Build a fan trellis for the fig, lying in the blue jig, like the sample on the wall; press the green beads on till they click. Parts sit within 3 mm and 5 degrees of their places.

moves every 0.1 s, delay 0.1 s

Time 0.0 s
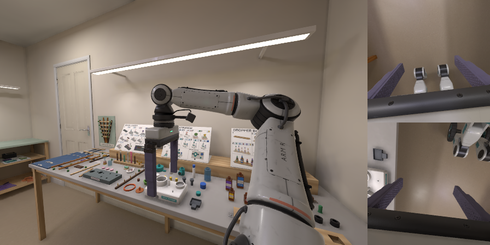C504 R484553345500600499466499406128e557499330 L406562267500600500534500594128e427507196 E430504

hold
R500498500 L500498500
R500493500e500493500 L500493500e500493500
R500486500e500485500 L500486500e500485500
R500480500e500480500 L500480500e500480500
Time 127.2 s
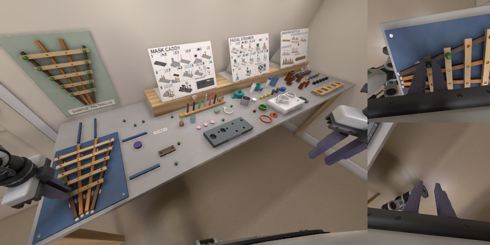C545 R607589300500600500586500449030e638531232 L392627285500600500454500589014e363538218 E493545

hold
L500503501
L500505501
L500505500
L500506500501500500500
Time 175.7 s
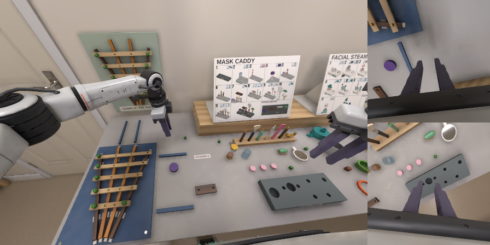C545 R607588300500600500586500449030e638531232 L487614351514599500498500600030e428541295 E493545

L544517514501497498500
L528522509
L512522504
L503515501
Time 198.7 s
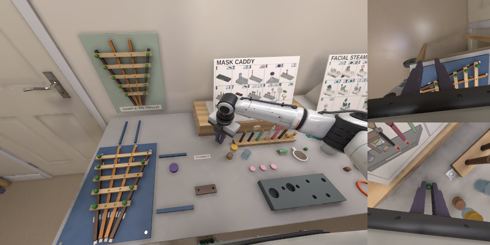C545 R546629349511599511569500428014e600554298 L379589271500600500496500600030e366539199 E493545

R477459487499494500500
R462466480498488500500
R449480474498483500500
R442491471499481500500
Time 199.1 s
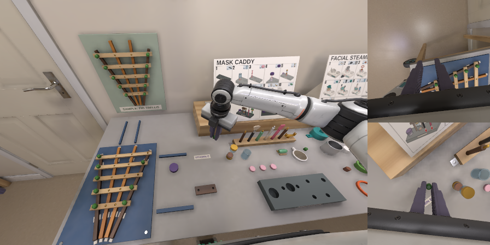C545 R531615341509599511581500441014e594549303 L379589271500600500496500600030e366539199 E493545

R441497471499480500500
R441499471499480501500
R441500471500480501500e459501511
R441500471500480501500e455500509
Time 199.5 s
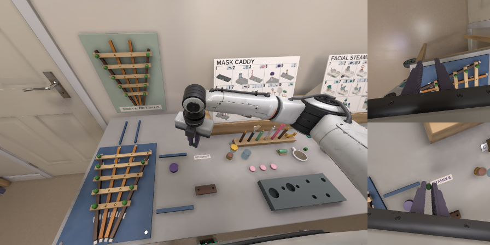C545 R505614328505599513595499468014e576550309 L379589271500600500496500600030e366539199 E493545

R441500471500480501500e452500506
R441500471500480501500e451499503
R441500471501480501500
R441501471501480501500
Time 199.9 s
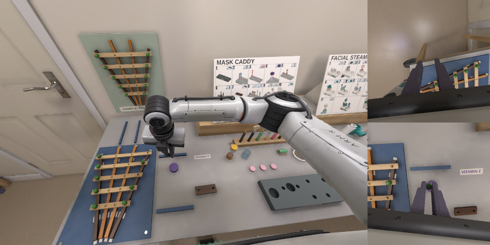C545 R476614313500599514600499502014e554549310 L379589271500600500496500600030e366539199 E493545

R441503472501481501500
R446509475501484501500
R453515480501488501500
R471520489501494501500
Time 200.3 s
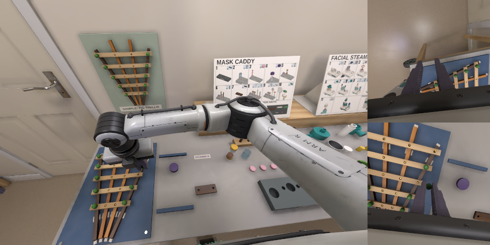C545 R455618304497599515597499522014e532551305 L379589271500600500496500600030e366539199 E493545

R489521498
R498513503500500501500
hold
hold
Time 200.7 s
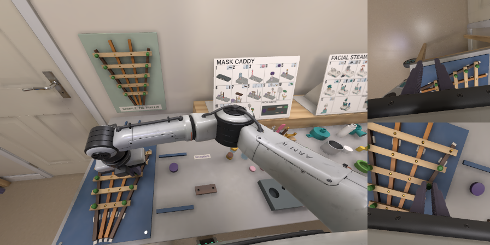C545 R452623303497599515597500524014e529553303 L379589271500600500496500600030e366539199 E493545

hold
R501502500
R501503501
R500504501
R500504501
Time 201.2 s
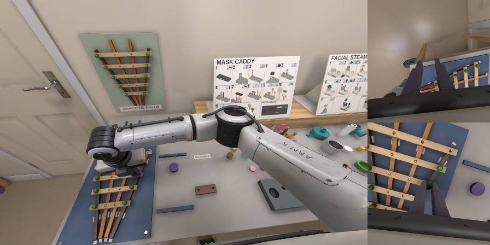C545 R453624304497599515597500524014e530554303 L379589271500600500496500600030e366539199 E493545

R500504500
R500504500
R500504500
R500503500
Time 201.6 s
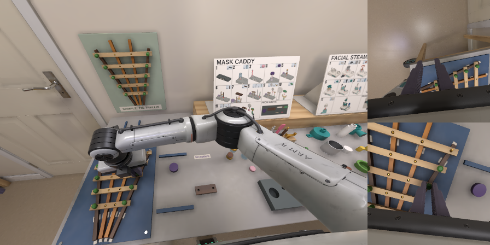C545 R453626304497599515597500524014e530555303 L379589271500600500496500600030e366539199 E493545

R500502500
hold
hold
R500503500
R500505500
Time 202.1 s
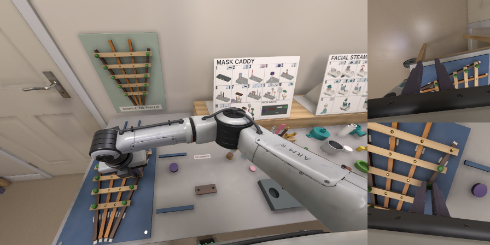C545 R452627304497599516597500524014e529555303 L379589271500600500496500600030e366539199 E493545

R500507500
R500508500
hold
R501507500
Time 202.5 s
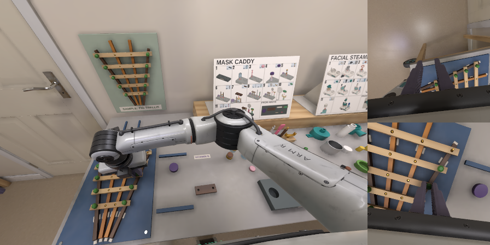C545 R452627304496599516597500524014e529555303 L379589271500600500496500600030e366539199 E493545

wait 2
R501503500
R501500500
R501498500
R500497500
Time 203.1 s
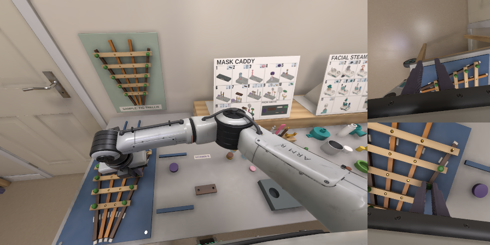C545 R453627304496599516597500524014e530555303 L379589271500600500496500600030e366539199 E493545

R500497500
hold
hold
hold
R500501500
